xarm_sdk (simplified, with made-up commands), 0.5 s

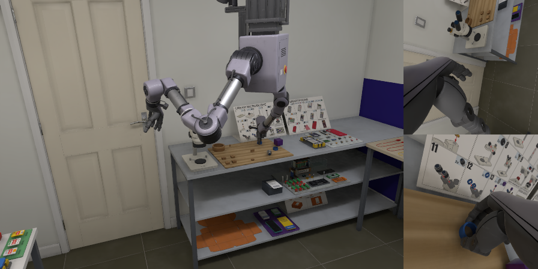R 186 -666 807, 0 0 -100, 21 -98 0, 28, tips 15 25 124, 22 67 125, 5 69 125, -12 41 58, -27 38 53. L 451 359 1212, 34 25 -90, -12 97 23, 96, tips 15 12 123, 26 -106 124, 5 -106 125, -16 -106 122, -40 -102 103. Base. Camera -341 1468 1639, 41 -85 -33, -91 -42 -5
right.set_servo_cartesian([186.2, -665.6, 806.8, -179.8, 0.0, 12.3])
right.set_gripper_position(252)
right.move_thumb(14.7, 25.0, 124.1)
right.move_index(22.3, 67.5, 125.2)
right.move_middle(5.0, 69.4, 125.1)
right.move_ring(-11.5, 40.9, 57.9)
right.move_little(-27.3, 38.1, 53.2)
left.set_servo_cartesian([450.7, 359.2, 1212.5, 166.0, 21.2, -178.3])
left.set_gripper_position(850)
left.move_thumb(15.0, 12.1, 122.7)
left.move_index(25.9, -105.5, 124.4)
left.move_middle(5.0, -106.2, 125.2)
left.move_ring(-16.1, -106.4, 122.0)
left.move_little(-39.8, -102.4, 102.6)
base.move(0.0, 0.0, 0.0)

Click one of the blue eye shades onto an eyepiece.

right.set_servo_cartesian([185.6, -666.5, 880.7, -179.8, 0.1, 12.3])
right.set_gripper_position(119)
right.move_thumb(19.7, 64.6, 106.5)
right.move_index(20.3, 45.6, 117.2)
right.move_middle(5.0, 46.5, 115.2)
right.move_ring(-11.6, 42.0, 56.1)
right.move_little(-27.4, 39.7, 50.9)
left.set_servo_cartesian([450.6, 359.1, 1212.4, 166.0, 21.2, -178.3])
left.set_gripper_position(847)
left.move_thumb(14.9, 12.2, 122.7)
left.move_index(25.5, -106.2, 124.2)
left.move_middle(5.0, -106.3, 125.1)
left.move_ring(-16.6, -106.4, 122.1)
left.move_little(-39.7, -102.5, 102.5)
